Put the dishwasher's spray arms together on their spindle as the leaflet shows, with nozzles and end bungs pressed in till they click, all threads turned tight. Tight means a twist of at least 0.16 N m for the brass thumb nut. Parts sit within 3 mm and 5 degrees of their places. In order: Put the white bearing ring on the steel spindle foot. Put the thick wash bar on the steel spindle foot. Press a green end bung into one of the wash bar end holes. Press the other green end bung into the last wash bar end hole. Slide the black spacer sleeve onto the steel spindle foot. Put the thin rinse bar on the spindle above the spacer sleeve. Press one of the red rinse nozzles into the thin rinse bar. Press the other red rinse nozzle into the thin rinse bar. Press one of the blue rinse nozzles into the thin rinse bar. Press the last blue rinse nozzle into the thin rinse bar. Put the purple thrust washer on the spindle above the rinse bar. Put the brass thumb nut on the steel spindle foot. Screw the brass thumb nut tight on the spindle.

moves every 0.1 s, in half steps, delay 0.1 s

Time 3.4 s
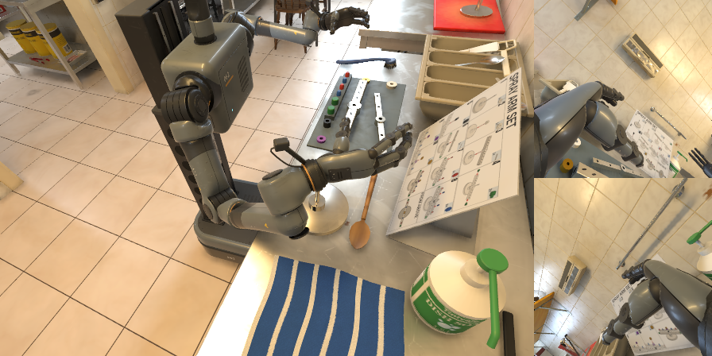C549 R543593357558489580578481440096t517487622i529606624m506607625r482607621e450670371 L563609514504498400405532496096t517513622i529394624m506393625r482393621e454625584

hold
R500496500 L500496500
R500488500e500488500 L500488500e500488500
R500478500e500476502 L500478500e500476500
R500468500e500466502 L500468500e500466500
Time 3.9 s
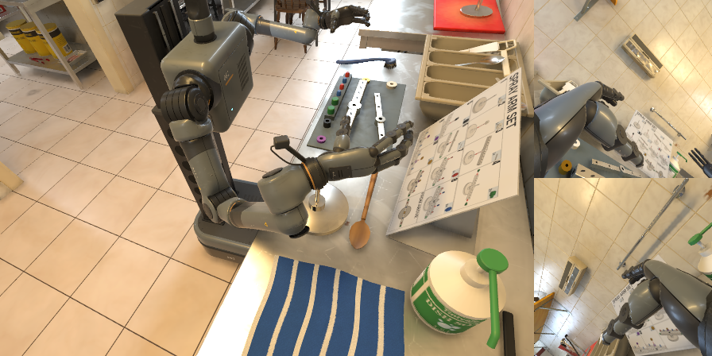C549 R543591357558489580578481440096t517487622i529606624m506607625r482607621e450669371 L563607514504498400405532496096t517513622i529394624m506393625r482393621e454624584

R498460500e500460500 L500460500e500460500
R500450500e501454494 L500450500e500456500
R500448500e503454494 L498448500e500454500
R500452500e503456496 L498452500e500456500
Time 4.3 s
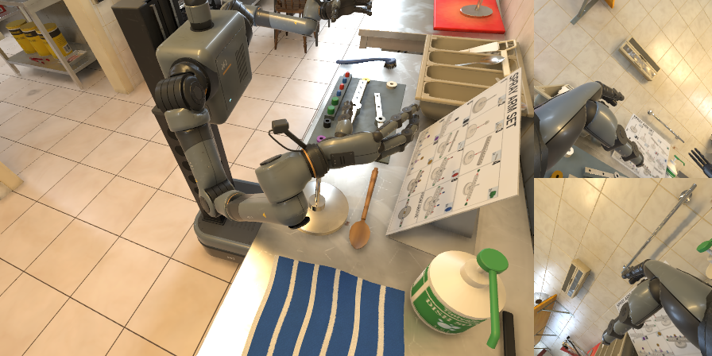C549 R543581357558489580578481440096t517487622i529606624m506607625r482607621e450660371 L563598514504498400405532496096t517513622i529394624m506393625r482393621e454615584

R500456500e500458498 L500456500e500458500
R500458500e500458500 L500458500e500460500
R500458500e500458500 L500458500e500458500
R500462500e500460502 L500462500e500460500
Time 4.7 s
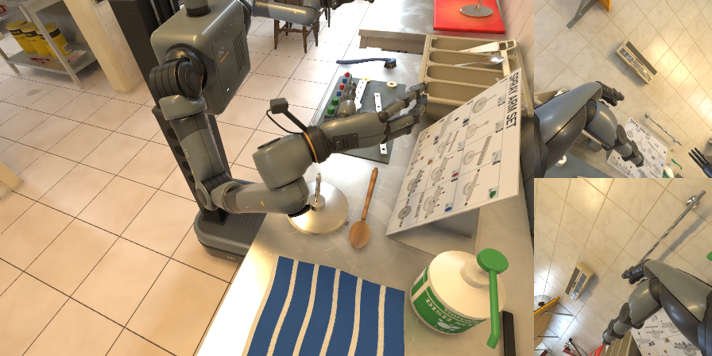C549 R543572357558489580578481440096t517487622i529606624m506607625r482607621e450651370 L563588514504498400405532496096t517513622i529394624m506393625r482393621e454606585

R500460500e500460502 L500460500e500460500
R500458500e500458500 L500458500e500458500
R498458500e500458500 L500458500e500458500
R498460500e500460500 L500458500e500460500
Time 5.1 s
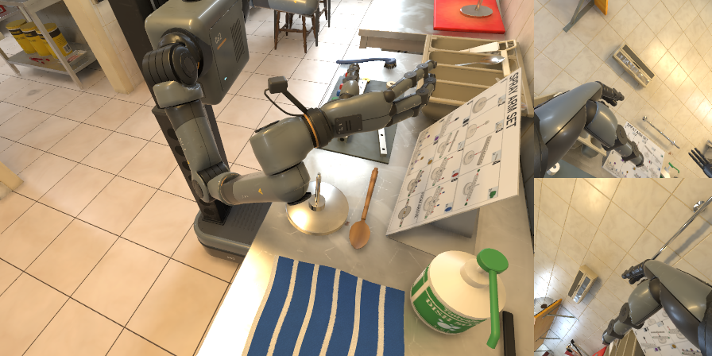C549 R543562357558489580578481440096t517487622i529606624m506607625r482607621e450642370 L563579514504498400405532496096t517513622i529394624m506393625r482393621e454596585

R500460500e500460500 L500460500e500460500
R500462500e500460502 L500462500e500460500
R500462500e500460502 L500462500e500460500
R500460500e500460500 L500460500e500460500
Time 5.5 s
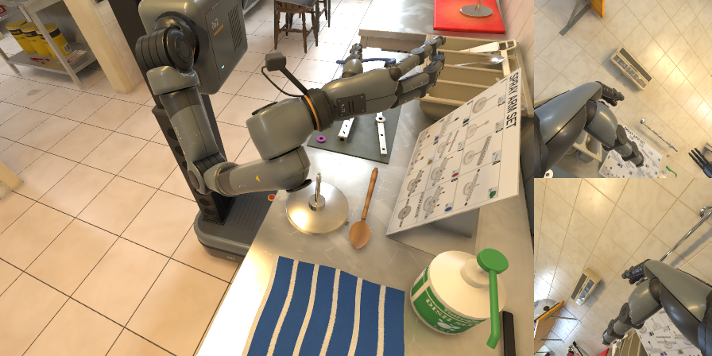C549 R543554356558489580578481440096t517487622i529606624m506607625r482607621e450633370 L563570514504498400405532496096t517513622i529394624m506393625r482393621e454587585

R500458500e500460498 L500458500e500460500
R500460500e500460500 L500460500e500462500
R500468500e497464506 L500468500e498462500
R500478500e497472510 L500480500e498470498
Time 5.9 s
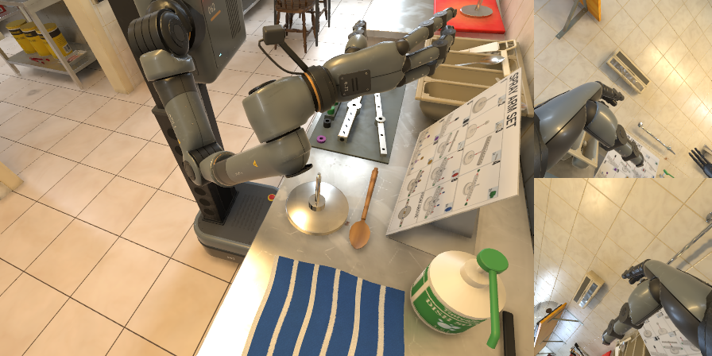C549 R543545356558489580578481440096t517487622i529606624m506607625r482607621e450624370 L563561514504498400405532496096t517513622i529394624m506393625r482393621e454579585

Re497484506 L500490500
hold
hold
R500498500
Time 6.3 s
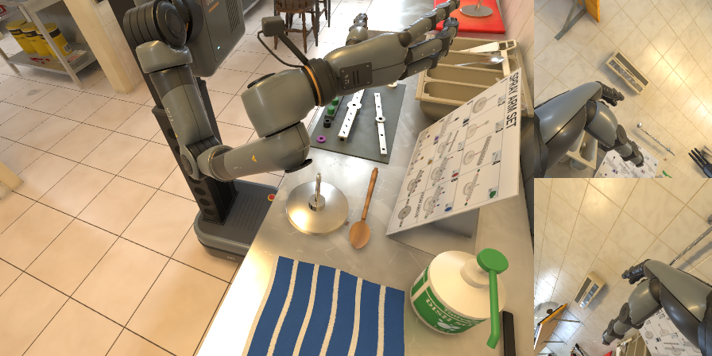C549 R543543357558488580578481440096t517487622i529606624m506607625r482607621e450620372 L563560514504498400405532496096t517513622i529394624m506393625r482393621e454575584

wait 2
L500500500
L508504499500496500500
L521508497502490502500
L533514495503486505500
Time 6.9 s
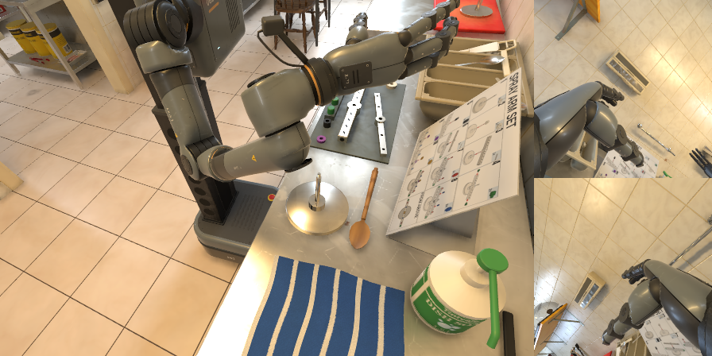C549 R543543357558489580578481440096t517487622i529606624m506607625r482607621e450620372 L564560514505498400405532495096t517513622i529394623m506393625r482393621e454575584

L546520491505482505500
L554526488509476507500
L561536485513474510500
L564544479514474514500
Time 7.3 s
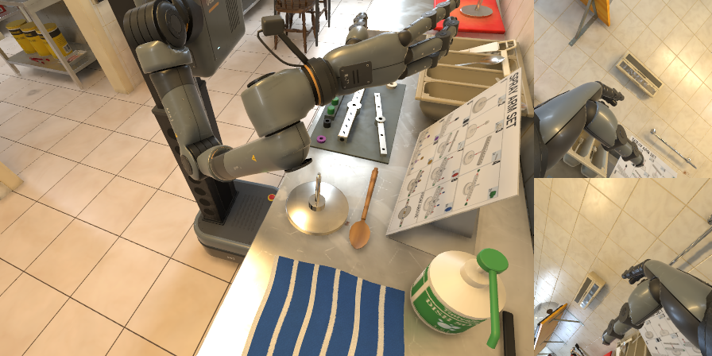C549 R543543357559489580578481440096t517487622i529606624m506607625r482607621e450620372 L574564512518502402406529483096t517513622i529394623m506393625r482393621e459580583

L562552475520474517500
L557558468525476522500e550528489
L550564461529478524500e555532484
L539568453532484527500e559530480
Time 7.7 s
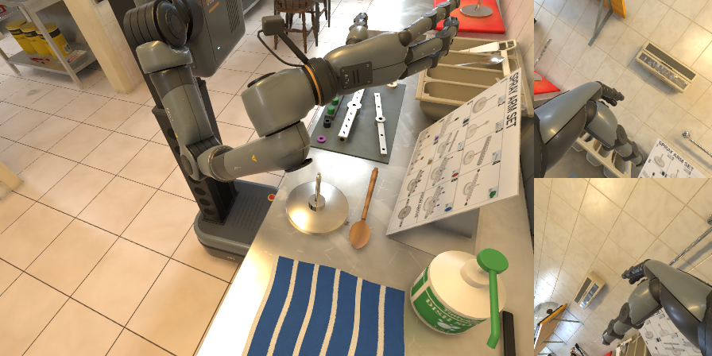C549 R543543357559489580578481440096t517487622i529606624m506607625r482607621e450620371 L588576507535519408407520469096t517513622i529394623m506393625r482393621e469587581

L529568454536488528500e562524479
L515566454538494528500e560520478
L504562456541498526500e560514478
L496554461541500524500e558508480
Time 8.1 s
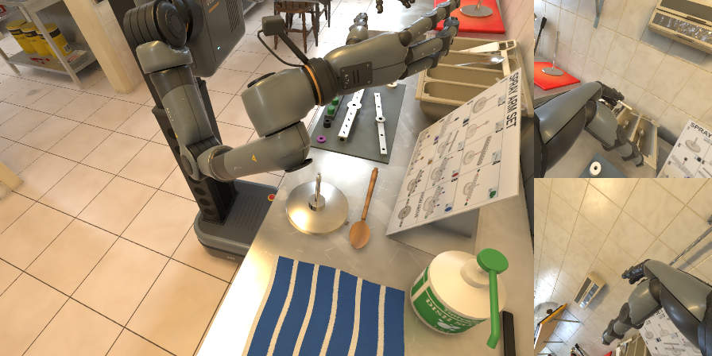C549 R543543357559489580578481440096t517487622i529606624m506607625r482607621e450620372 L595592497536548420407510465096t517513622i529394623m506393625r482393621e482593577

L487546466539504524500e554504480
L482538471535506521500e547502481
L481530477532506517500e539500483
L484524486526506514500e532498487
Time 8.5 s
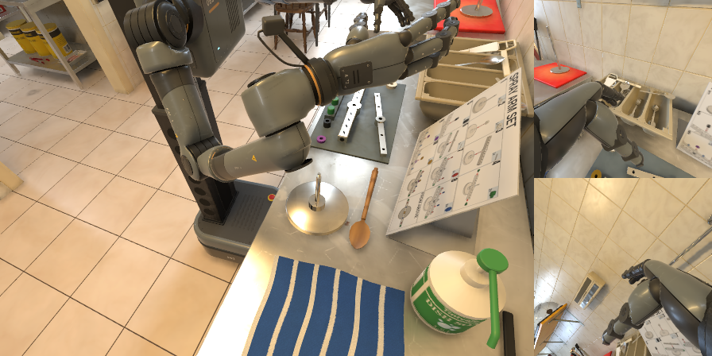C549 R543543356559489580578481440096t517487622i529606624m506607625r482607621e450620371 L592604490523574437405503469096t517513622i529394623m506393625r482393621e493595572

L487516490519504511500e524498489
L491510495513502508500e517498492
hold
L500500500502502500500
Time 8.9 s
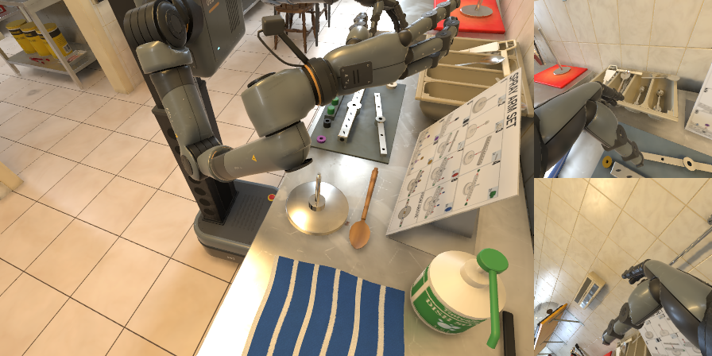C549 R543543357559489580578481440096t517487622i529606624m506607625r482607621e450620371 L589608488515585449404500472096t517513622i529394623m506393625r482393621e499595570

hold
hold
hold
B495500495
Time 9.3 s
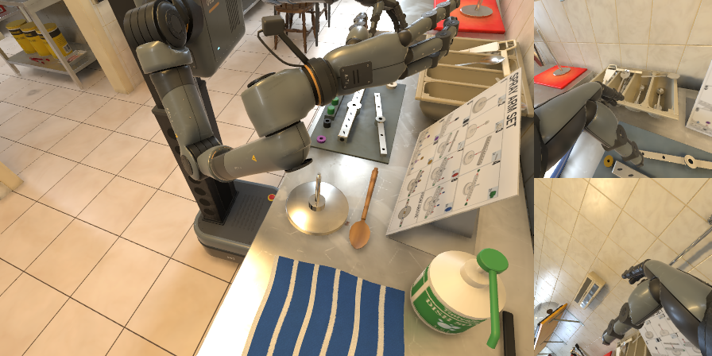C549 R543543357558489580578481440096t517487622i529606624m506607625r482607621e450620371 L589608488514585450404500473096t517513622i529394623m506393625r482393621e499594570

B481500482
B466501467
R482492501 L486490500 B457502457
R478492501 B456502457
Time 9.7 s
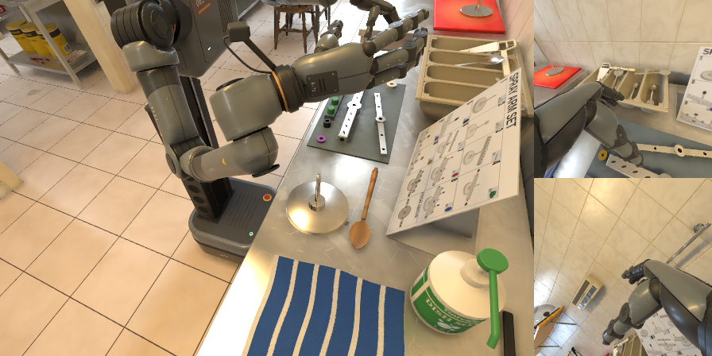C549 R528544353564489576574482436096t517487622i529606623m506607625r482607621e438620373 L582609481510585449402499479096t517513622i529394623m506393625r482393621e496594569

B464501466
B480501483
R524506502 L516512502 B494500493
B499500488
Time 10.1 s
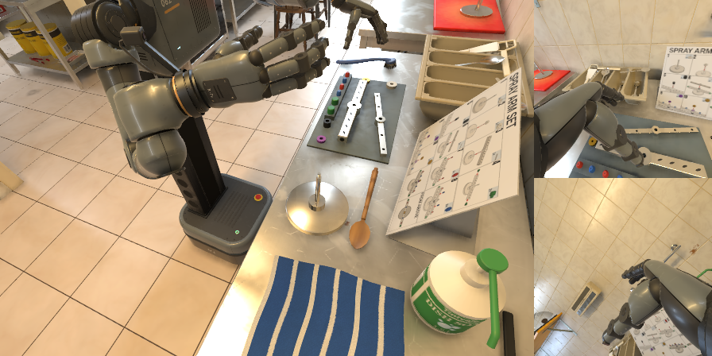C549 R501542350570488570568481429096t517487622i529606623m506607625r482607621e414620379 L567607472507585448401501488096t517513622i529394623m506393625r482393621e493594567

L508504497 B498500471
R488498496 L495494495 B496500453
R479496495 B495501440
L492496497 B493501433
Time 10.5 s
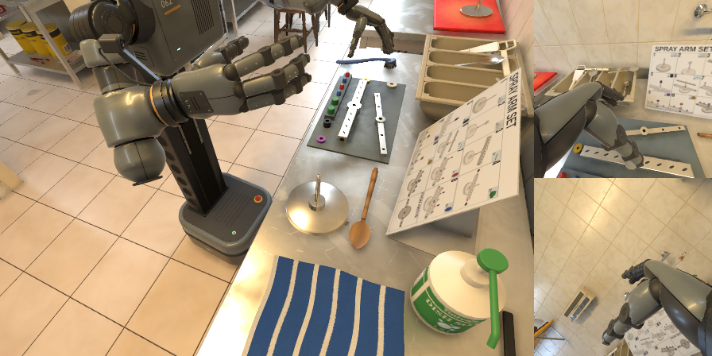C549 R490543343577488563561481423096t517487622i529606623m506607625r482607621e406620380 L568608458501585448400500497096t517513622i529394623m506393625r482393621e499594562

B493501430
B493501429
B493501431
B494501437
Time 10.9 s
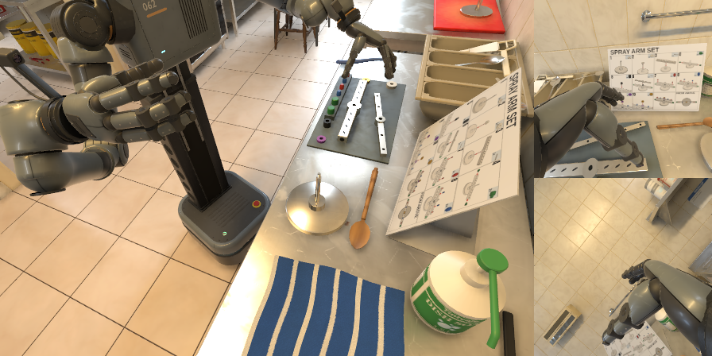C549 R457543331588489545543482412096t517487622i529606623m506607625r482607621e383620385 L558608426490585449402500519096t517513622i529394623m506393625r482393621e513595543

R496498501 B495501446
B496501457
R506500501 B497500471
L504502503 B499500487
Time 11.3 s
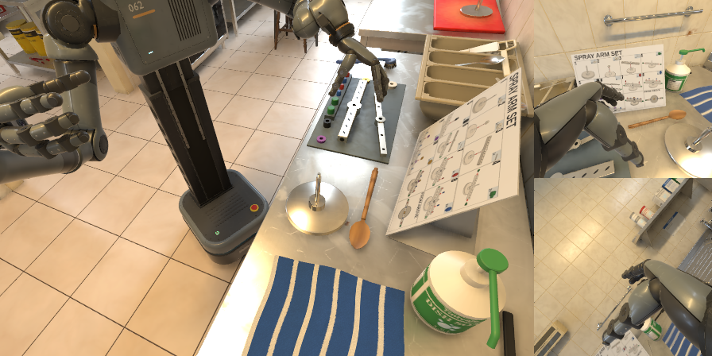C549 R431543327594488531529481406096t517487622i529606623m506607625r482607621e366620393 L546608406483585451406500534096t517513622i529394623m506393625r482393621e521595527

R506498503 L503500505
hold
R502500500
hold
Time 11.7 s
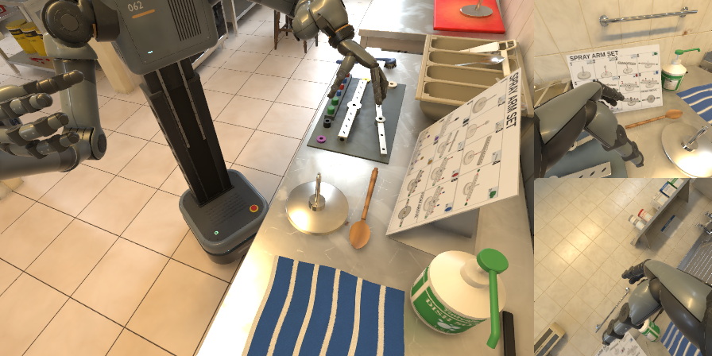C549 R430543327595489530528481406096t517487622i529606623m506607625r482607621e364620394 L545608405482585451406500535096t517513622i529394623m506393625r482393621e522594525

hold
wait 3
Lm500510501r500504501
Lm500534493r502523499
Li500501500m500555472r505557482
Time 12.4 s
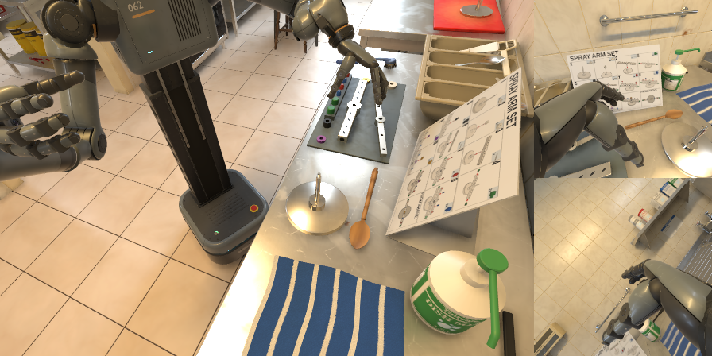C549 R431543327595489530528481406096t517487622i529606623m506607625r482607621e364620394 L545608405482585451406500535096t517513622i529394623m506395625r482394621e522594525

Lm500548458r504559457
Lm500526463r502537452
hold
Lm500502493
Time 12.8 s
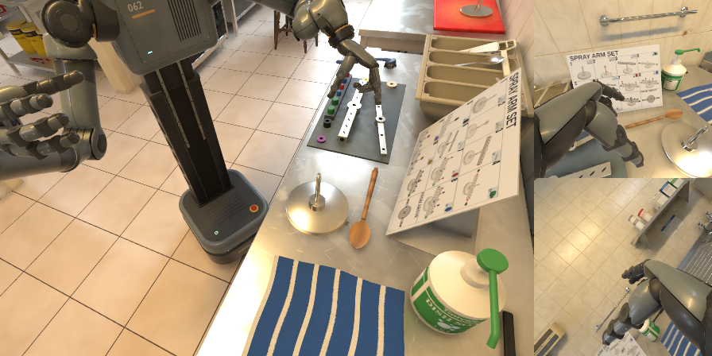C549 R430543327595488530528481406096t517487622i529606623m506607625r482607621e364620394 L545608405482585451406500535071t517513622i529395624m506455585r487459582e522594525

Lm500500495r500500494
L503502505500498500500t500496501i499509501
L514508518500494500500t500491502i499514502
L527514538500490500500t500490501i499515501
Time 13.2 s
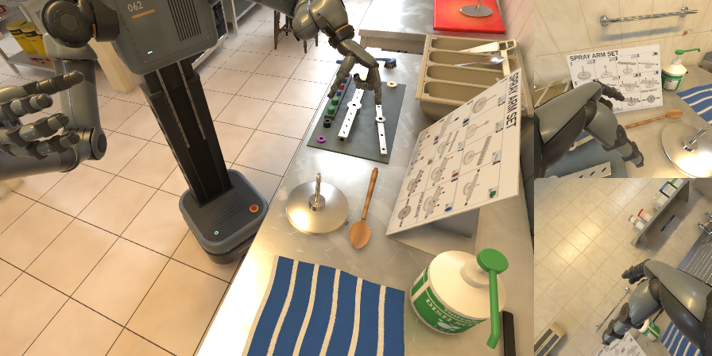C549 R430543327595488530527481406096t517487622i529606623m506607625r482607621e364620394 L546608405482585451406500534068t517512622i529398624m506456576r487460568e522595525

L542522559502488502500t500488500i499513500
L552530572502486502500t500488500i499511500
L557534581500486500500t500488500i500505500
L557534583500486500500t500493500i500504500e460496555
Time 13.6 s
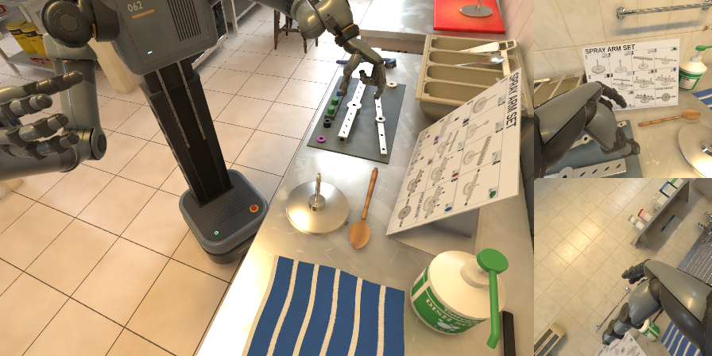C549 R430543327595488530528481406096t517487622i529606623m506607625r482607621e364620394 L553612415485585450404499527047t517499623i527415625m506456575r487460567e516595534

L558534583502484502500t500495500e463494547
L558536583502484502500t499500500i500501500e464496539
L557536583502484502500t500490500i499510499m500500498r500499498e464498535
L556536585502484500500t500498500i500501500m500500499r500500499e465500529
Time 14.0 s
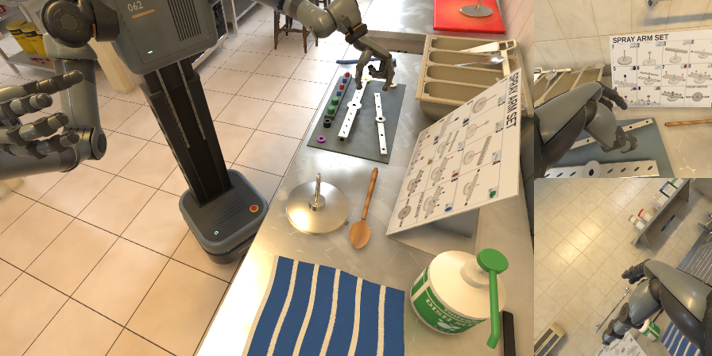C549 R430543327595488530528481406096t517487622i529606623m506607625r482607621e364620394 L567621435490585449401497515035t517490624i527420625m506456575r487460567e507594545

L556534585502482500500i500498500m500500501e468502526
L554534585502482502500m500500501r500500501e470502522
L554534585500482502500e475502519
L554536587500480500500e478502515
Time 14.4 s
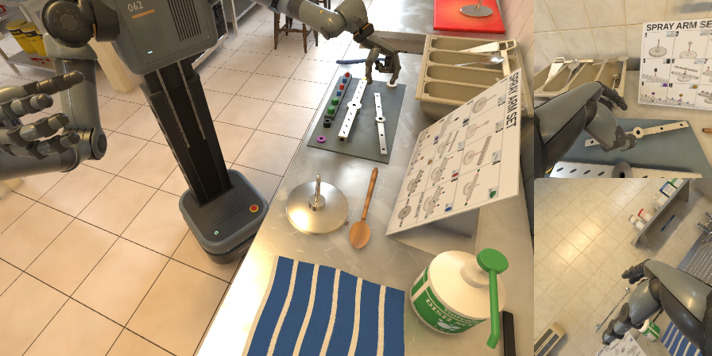C549 R430543327595488530528481406096t517487622i529606623m506607625r482607621e364620394 L580629454495586449400496502032t517487624i526421625m506456575r487460566e500594550

L552536586502480500500
L552534586502480502500
L552534585502480502500
L550538584502478502500
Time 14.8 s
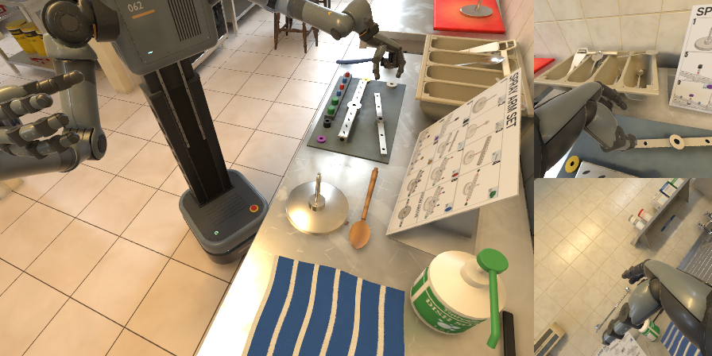C549 R430543327595489530528481406096t517487622i529606623m506607625r482607621e364620394 L592636473502586449401494488033t517488624i527420625m506456575r487460567e496594553

L551538582500478500500
L546540575500480500500e501508494
L534542558500482500500
L523542538502486500500
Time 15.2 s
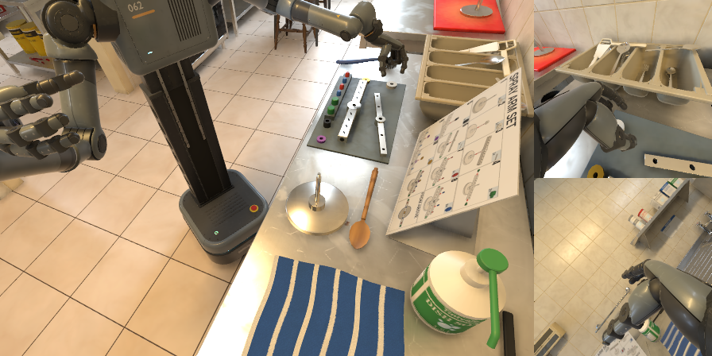C549 R430543327595489530528481406096t517487622i529606623m506607625r482607621e364620394 L603645491508586450404493472033t517488624i527420625m506456575r487460567e496596552

L512538518
L503528505
L498516500
L498504500
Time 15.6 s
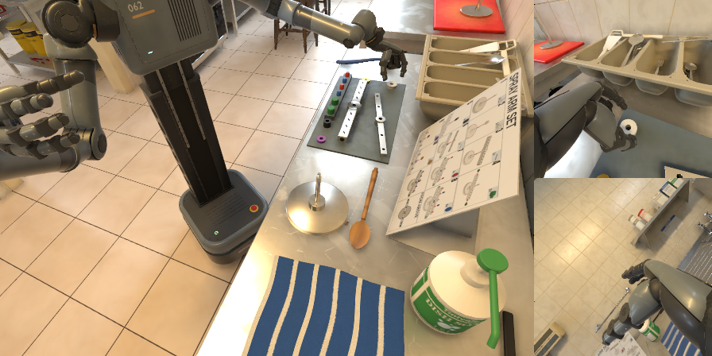C549 R430543327595489530528481406096t517487622i529606623m506607625r482607621e364620394 L606653496511586451406493467033t517488624i527420625m506456575r487460567e496599550

hold
hold
hold
L500514500
L500528502
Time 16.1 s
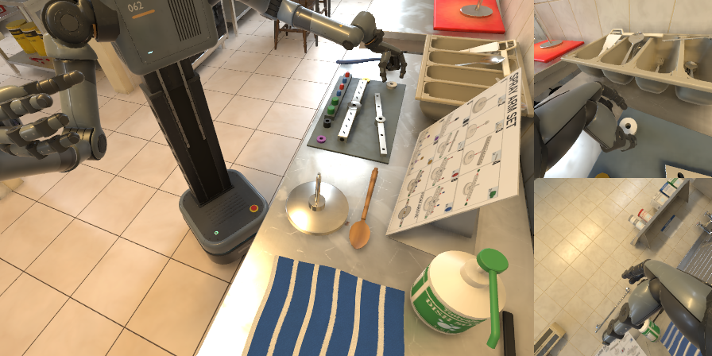C549 R430543327595489530527481406096t517487622i529606623m506607625r482607621e364620394 L606654496511586451406493467033t517488624i527420625m506456575r487460567e496600549

L500530502500498500500
L500524500
L500514500
L500504500
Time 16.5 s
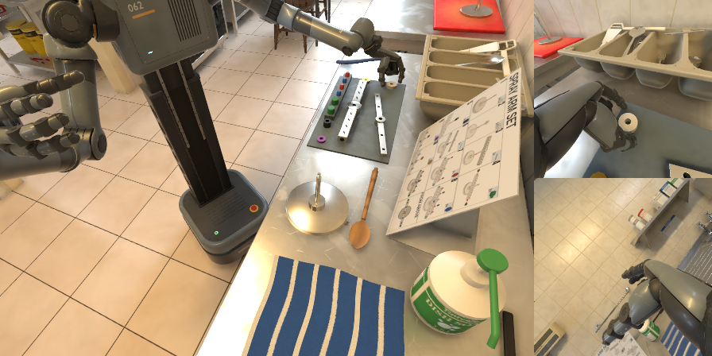C549 R430543327595489530527481406096t517487622i529606623m506607625r482607621e364620394 L606660496511586451406493466033t517488624i527420625m506456575r487460567e495602547

hold
hold
L500500500
L500502500
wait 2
Lt500496500i500503500
Lt500494500i500505500
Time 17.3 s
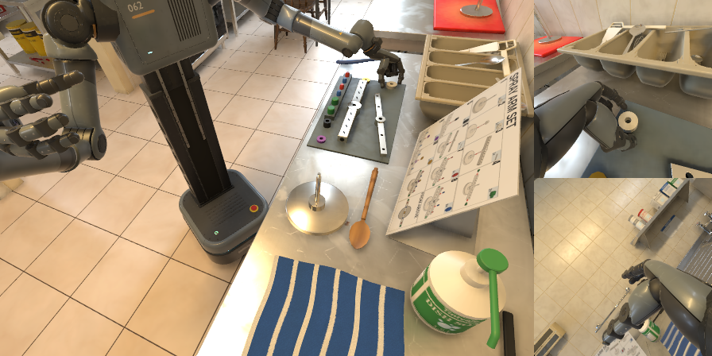C549 R430543327595488530528481406096t517487622i529606623m506607625r482607621e364620394 L606660496511586451406493466033t517488624i527420625m506456575r487460567e495603547

hold
Lt500496500i500505500
Lt500496500i500505500
Li500505500
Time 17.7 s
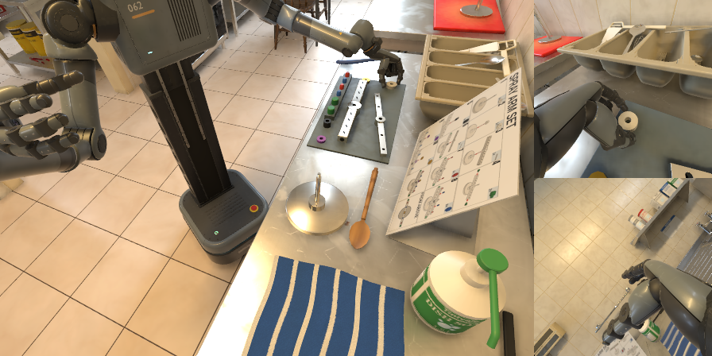C549 R430543327595488530527481406096t517487622i529606623m506607625r482607621e364620394 L606660496511586451406493466025t517483624i526426625m506456575r487460567e495603547

Lt499496500i499505500
Lt499496500i499505500
Lt499499500i500501500
Lt500492498i499507498m500500499r500500499
Lt501485497i499514496m500500497r500500497
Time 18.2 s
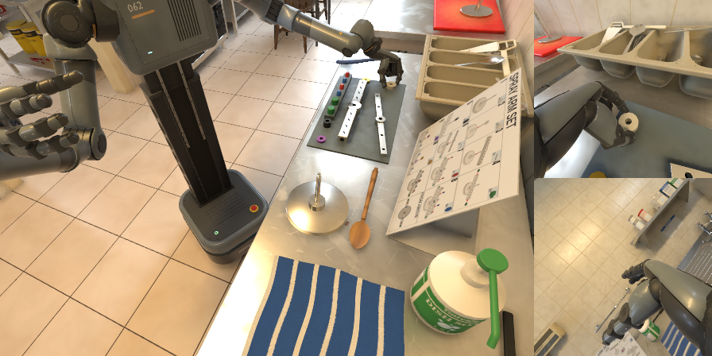C549 R430543327595488530527481406096t517487622i529606623m506607625r482607621e364620394 L606660496511586451406493466021t517481624i526430625m506456575r487460567e495603547

Lt501479495i498518494
Lt501487498i499512497m500500497r500500497
Lt501485497i499513496m500500497r500500497
Lt502483496i499515495m500500497r500500497
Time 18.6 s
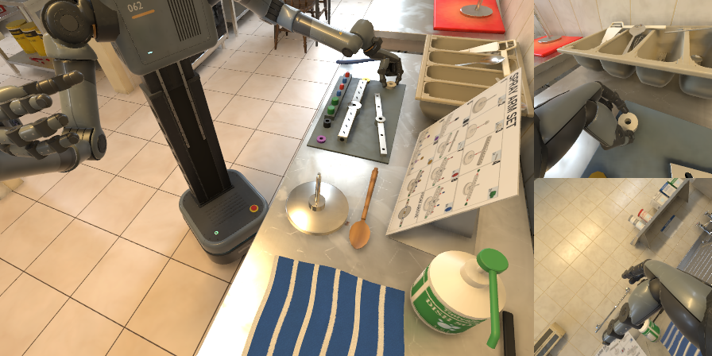C549 R430543327595488530527481406096t517487622i529606623m506607625r482607621e364620394 L606660496511586451406493466019t517479623i525432625m506456571r487460563e495603547

Lt502481496i498517495m500500497r500500497
Lm500500497r500500497
L502498500m500500497
L500480500m500500497r500499498
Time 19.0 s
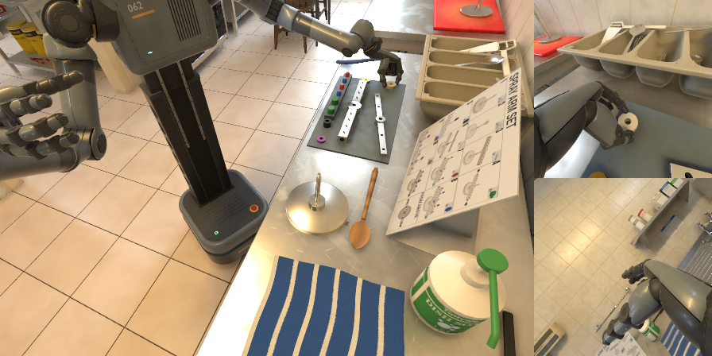C549 R430543327595488530527481406096t517487622i529606623m506607625r482607621e364620394 L606660496511586451406493466018t516479623i525432625m506456567r487460559e495603547

L499458496500502500500t503485497i499515496m500500497r500499498
L487450478500510500500t503491499i499509498e505470521
L472452453498520500500t504493499i500507498m500499498r500499499
L461460434498524500500r500499499
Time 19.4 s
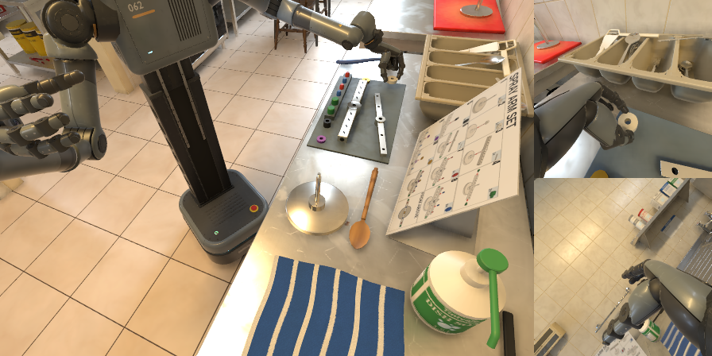C549 R431543327595489530528481406096t517487622i529606623m506607625r482607621e364620394 L604652493509586451405493471019t516479623i525432625m506456564r487459557e496599550

L453468418500524500500t502492499r500499499
L448474412500526500500t501491498i499509498
L448478412500526500500
L448480412500524500500t501489498i499510497e515492496
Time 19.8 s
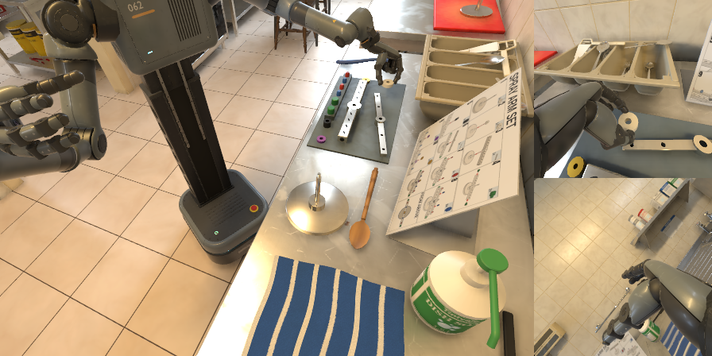C549 R430543327595488530528481406096t517487622i529606623m506607625r482607621e364620394 L593645475500586450401493489020t517479623i525431625m506455563r486457556e496597552

L448478412500524500500t501492499i499508498
L446480411500524500500t502490499i499509498
L446480411498526500500t502488498i499511497
L448480412498526500500t502486497i499513496
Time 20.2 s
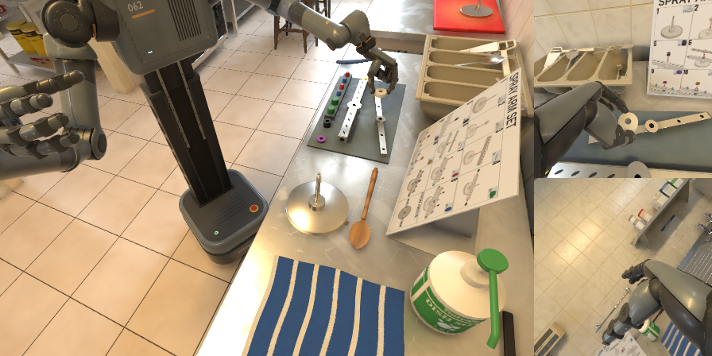C549 R430543327595489530527481406096t517487622i529606623m506607625r482607621e364620394 L581641455491587451400494507020t517479624i525431625m506455563r486457556e500596550

L448478412500524502500t502484497i499515496
L448478412500526502500t502486497i499513496e539492471
L448478412500526500500t502489498i499511497e539492469
L446476411500526500500t503487497i499513496
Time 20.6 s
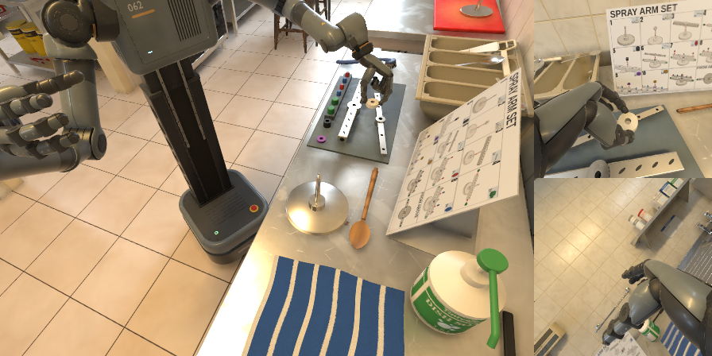C549 R430543327595489530527481406096t517487622i529606623m506607625r482607621e364620394 L570636436481586453404494526019t517479623i525432624m506455563r486457556e506596544

L446476411500524500500t503484497i499515496
L446476413500524500500t503482496i498517495
L446476413500524500500t503481496
L446476413500524502500
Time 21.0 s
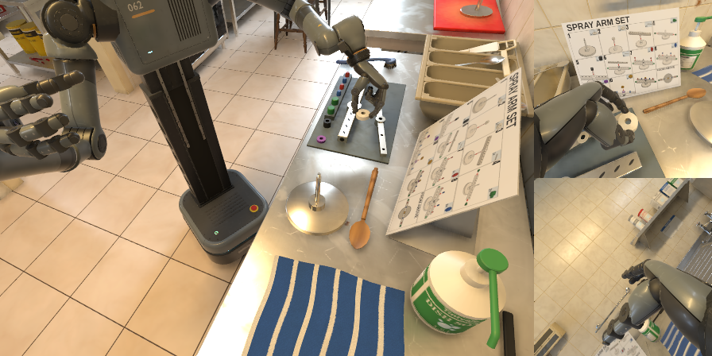C549 R430543327595489530527481406096t517487622i529606623m506607625r482607621e364620394 L557631417474587458410494544019t517479623i525432624m506455563r486457556e514596535

L446476413500522502500
L446476411498522500500
L446476413498522500500
L444476413500520500500
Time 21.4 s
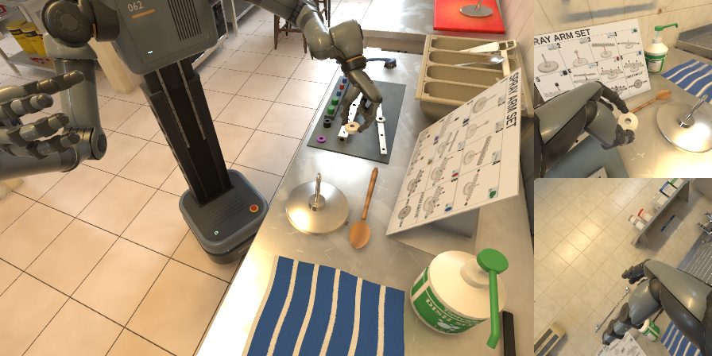C549 R430543327595489530527481406096t517487622i529606623m506607625r482607621e364620394 L545626397466587463419494559019t517479623i525432624m506455563r486457556e521598520

L444474413500520502500
L444476413500520502500
L444478415500520500500
L443482417500520500500
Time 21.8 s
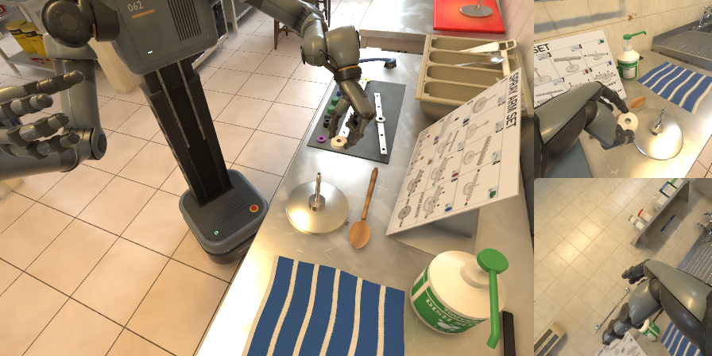C549 R430543327595489530527481406096t517487622i529606623m506607625r482607621e364620394 L532621378460587469429493570019t517479623i525432624m506455563r486457556e525599502

L447486421500520500500e503490422
L455496433498518500500
L467508451498516502500
L483520475
